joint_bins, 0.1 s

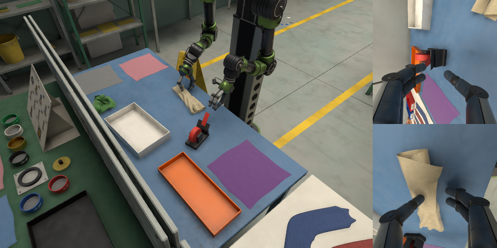R joints -35 -26 130 -25 -56 -132, 370 -56 35, 21 23 -95, -98 9 -20, 41, tips 0 -29 146, 12 29 147, -12 29 146. L joints 5 -21 143 -1 -110 5, 422 262 132, 78 14 -62, -60 -12 -79, 35, tips 0 26 146, 12 -25 147, -12 -25 146. Torso joints 598. Base. Camera 1062 915 944, -40 -57 -72, -80 60 -3

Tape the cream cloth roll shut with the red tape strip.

128 128 128 128 128 128 82 128 128 128 128 128 128 128 128 128 126 132 125 126 126 132 60 128 124 126 128 131 127 128 131 127 128 128 128 128
